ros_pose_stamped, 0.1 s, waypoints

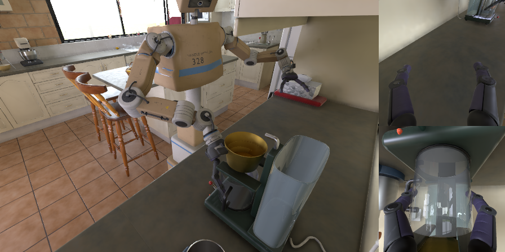R 573 -400 105, 77 -16 -62, 21 98 0, 102, tips 0 -60 147, 0 59 147. L 480 366 169, 59 -67 -45, -76 -65 -4, 126, tips 0 75 146, 0 -74 147. Camera 734 -768 562, -60 59 -54, 71 70 -3
right_pose: {position: {x: 0.5728, y: -0.4003, z: 0.1047}, orientation: {x: 0.094, y: 0.894, z: -0.045, w: 0.435}}
right_gripper: {position: 0.1018}
right_thumb: {thumb_x: 0.0000, thumb_y: -0.0598, thumb_z: 0.1466}
right_index: {index_x: 0.0000, index_y: 0.0586, index_z: 0.1470}
left_pose: {position: {x: 0.4805, y: 0.3656, z: 0.1689}, orientation: {x: 0.769, y: -0.368, z: 0.482, w: 0.204}}
left_gripper: {position: 0.1261}
left_thumb: {thumb_x: 0.0000, thumb_y: 0.0746, thumb_z: 0.1460}
left_index: {index_x: 0.0000, index_y: -0.0741, index_z: 0.1465}

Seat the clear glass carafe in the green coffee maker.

right_pose: {position: {x: 0.5729, y: -0.4000, z: 0.1023}, orientation: {x: 0.090, y: 0.896, z: -0.043, w: 0.434}}
right_gripper: {position: 0.0878}
right_thumb: {thumb_x: 0.0000, thumb_y: -0.0533, thumb_z: 0.1476}
right_index: {index_x: 0.0000, index_y: 0.0476, index_z: 0.1480}
left_pose: {position: {x: 0.4808, y: 0.3658, z: 0.1687}, orientation: {x: 0.769, y: -0.368, z: 0.482, w: 0.204}}
